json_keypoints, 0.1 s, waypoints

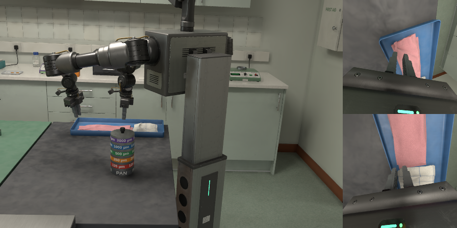R 413 118 111, 11 1 -99, 82 -56 9, 15. L 567 324 112, 10 -23 -97, 45 -86 25, 16. Base. Camera -1247 1080 743, 75 -59 -30, -60 -80 5
{"right": {"points": [399.4, 116.9, 230.0, 398.3, 127.8, 109.2, 426.9, 108.0, 112.2]}, "left": {"points": [554.1, 350.8, 228.6, 574.6, 308.3, 116.8, 558.7, 339.0, 107.9]}, "base": [0.0, 0.0, 0.000]}

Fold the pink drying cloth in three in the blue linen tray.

{"right": {"points": [404.3, 113.8, 251.2, 398.9, 127.7, 130.8, 427.6, 107.9, 132.3]}, "left": {"points": [563.4, 342.7, 251.6, 573.7, 306.6, 136.3, 561.7, 339.6, 130.4]}, "base": [0.4, 0.0, 0.000]}
